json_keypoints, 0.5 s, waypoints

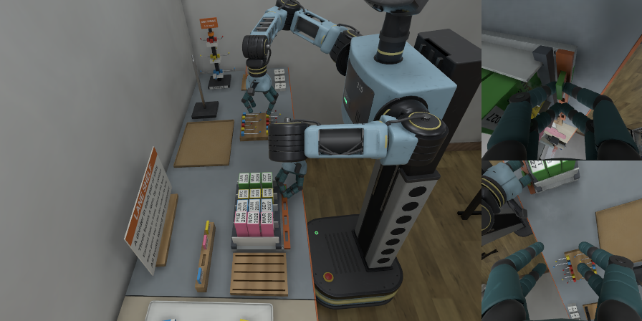R 381 -162 1072, 0 0 -100, 93 -37 0, 49, tips 19 -33 131, 19 32 131, -19 32 131, -19 -33 131. L 327 55 850, 36 43 -83, -93 11 -35, 2, tips 18 8 129, 19 -10 131, -19 -5 130, -19 5 130. Base. Camera 423 694 1656, 5 -72 -70, -99 5 -12
{"right": {"points": [382.0, -162.3, 1192.2, 349.3, -149.5, 1072.3, 413.7, -174.8, 1072.0], "thumb": [18.6, -33.2, 130.7], "index": [18.6, 32.2, 130.5], "middle": [-18.6, 32.3, 130.6], "ring": [-18.6, -32.8, 131.0]}, "left": {"points": [283.6, 2.6, 949.5, 316.8, 55.8, 846.6, 337.1, 53.4, 854.2], "thumb": [17.7, 7.9, 128.6], "index": [18.6, -10.1, 130.7], "middle": [-18.6, -5.1, 130.3], "ring": [-18.6, 5.2, 130.0]}, "base": [0.0, 0.0, 0.000]}

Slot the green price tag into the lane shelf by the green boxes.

{"right": {"points": [382.9, -162.7, 1192.1, 349.9, -149.7, 1072.3, 414.7, -175.2, 1071.9], "thumb": [18.6, -33.4, 130.7], "index": [18.6, 32.6, 130.5], "middle": [-18.6, 32.7, 130.7], "ring": [-18.6, -33.4, 131.0]}, "left": {"points": [283.1, 1.9, 963.5, 313.3, 56.2, 859.9, 339.1, 53.2, 869.5], "thumb": [17.7, 10.9, 128.5], "index": [18.6, -13.1, 130.7], "middle": [-18.6, -8.1, 130.3], "ring": [-18.6, 8.2, 130.0]}, "base": [0.1, 0.0, 0.000]}
